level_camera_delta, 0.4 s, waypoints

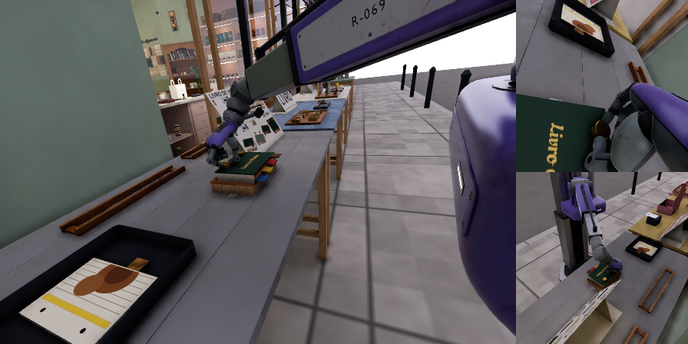R -127 246 646, 0 100 -1, -81 0 -59, 6, tips 17 28 104, 18 63 105, 7 35 85, -8 31 77, -18 32 69. Base. Camera 1107, -5 39 92, 99 12 0

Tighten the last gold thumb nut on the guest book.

R503500500501594500494t503520491i504481489m500497494r500499494l502500494 B500500500
